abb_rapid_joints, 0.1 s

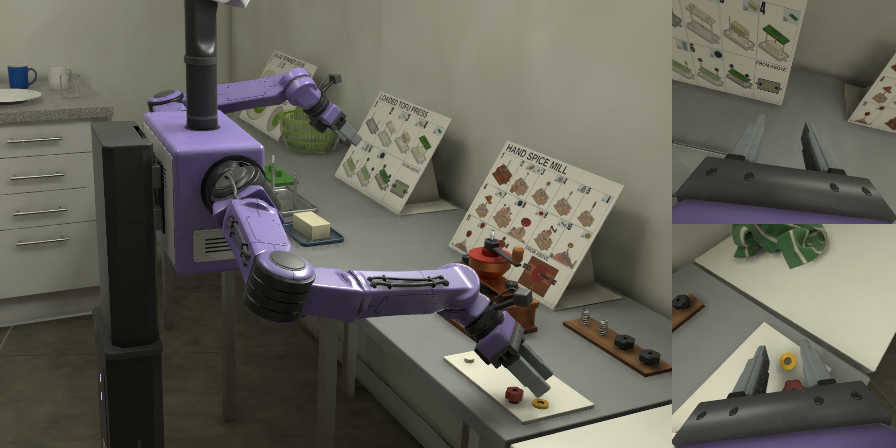R joints 122 104 44 113 13 65 54, 488 -584 55, 59 -47 -66, -63 -78 0, 44. L joints 128 93 66 123 43 78 21, 533 412 238, 73 10 -67, 14 -99 0, 52. Torso joints 747. Base. Camera -345 -1723 784, 35 88 -32, 93 -36 3
T_ROB_R: MoveAbsJ [122.5,103.6,43.6,112.8,13.2,64.5,54.0], vmax, fine, tool0;
T_ROB_R: g_MoveTo 44.1;
T_ROB_L: MoveAbsJ [128.5,92.7,65.7,123.2,43.4,77.7,21.1], vmax, fine, tool0;
T_ROB_L: g_MoveTo 51.7;
Set_torso [747.2];
Set_base [0.0,0.0,0.0];

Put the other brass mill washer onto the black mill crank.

T_ROB_R: MoveAbsJ [122.4,101.4,39.3,110.2,11.7,60.4,59.7], vmax, fine, tool0;
T_ROB_L: MoveAbsJ [128.5,92.7,65.8,123.2,43.4,77.8,21.0], vmax, fine, tool0;
